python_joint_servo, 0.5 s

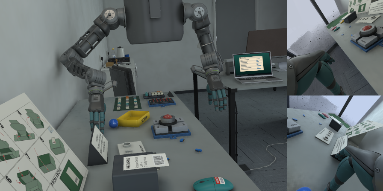R joints 22 48 -42 95 27 -52 41, 560 -302 40, 0 0 -100, 100 0 0, 96, tips 15 -12 123, 21 106 124, 4 106 126, -13 107 122. L joints -4 17 -16 115 2 -71 22, 476 200 65, 0 0 -100, -100 0 0, 96, tips 15 12 123, 21 -106 124, 4 -106 125, -13 -107 122. Torso joints 434. Base. Camera 1653 -159 391, -98 4 -21, 5 100 -8
right.servo_j([0.383, 0.836, -0.737, 1.660, 0.467, -0.909, 0.710])
right.gripper.move(0.096)
right.move_thumb(0.015, -0.012, 0.123)
right.move_index(0.021, 0.106, 0.124)
right.move_middle(0.004, 0.106, 0.126)
right.move_ring(-0.013, 0.107, 0.122)
left.servo_j([-0.074, 0.302, -0.271, 2.012, 0.042, -1.243, 0.388])
left.gripper.move(0.096)
left.move_thumb(0.015, 0.012, 0.123)
left.move_index(0.021, -0.106, 0.124)
left.move_middle(0.004, -0.106, 0.125)
left.move_ring(-0.013, -0.107, 0.122)
torso.move(0.434)
base.move(0.000, 0.000, 0.000)

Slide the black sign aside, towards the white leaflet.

right.servo_j([0.383, 0.837, -0.737, 1.660, 0.469, -0.909, 0.709])
right.move_middle(0.004, 0.106, 0.125)
left.servo_j([-0.074, 0.301, -0.272, 2.012, 0.041, -1.243, 0.389])
base.move(0.014, 0.000, -0.002)
